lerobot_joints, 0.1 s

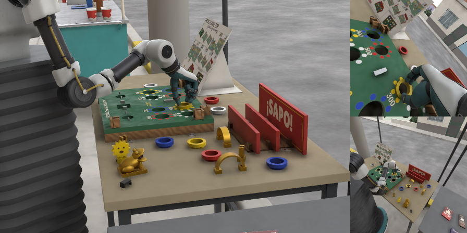R joints 5 14 107 12 -75 4, 470 -297 72, 0 -1 -100, 100 0 0, 30, tips 15 25 124, 24 69 125, 6 70 125, -10 40 65, -22 40 58. Torso joints 424. Base. Camera -687 -1654 600, 60 73 -31, 76 -64 -4
{"j1.pos": 5.3, "j2.pos": 14.0, "j3.pos": 107.2, "j4.pos": 11.8, "j5.pos": -74.8, "j6.pos": 3.9, "grip.pos": 31, "thumb_x.pos": 15.3, "thumb_y.pos": 24.8, "thumb_z.pos": 123.8, "index_x.pos": 23.6, "index_y.pos": 69.3, "index_z.pos": 125.2, "middle_x.pos": 6.3, "middle_y.pos": 70.4, "middle_z.pos": 124.7, "ring_x.pos": -9.9, "ring_y.pos": 40.2, "ring_z.pos": 64.7, "little_x.pos": -21.6, "little_y.pos": 39.6, "little_z.pos": 58.3, "t1.pos": 424.2, "forward.pos": 0.0, "left.pos": 0.0, "turn_left.pos": 0.0}

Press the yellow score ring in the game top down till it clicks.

{"j1.pos": 4.4, "j2.pos": 13.4, "j3.pos": 105.2, "j4.pos": 11.4, "j5.pos": -72.2, "j6.pos": 3.4, "grip.pos": 35, "thumb_x.pos": 15.4, "thumb_y.pos": 23.1, "thumb_z.pos": 124.1, "index_x.pos": 23.7, "index_y.pos": 71.1, "index_z.pos": 125.3, "middle_x.pos": 6.3, "middle_y.pos": 70.4, "middle_z.pos": 124.7, "ring_x.pos": -9.4, "ring_y.pos": 40.2, "ring_z.pos": 66.2, "little_x.pos": -20.5, "little_y.pos": 39.2, "little_z.pos": 59.3, "t1.pos": 424.1, "forward.pos": 0.0, "left.pos": 0.1, "turn_left.pos": 0.0}
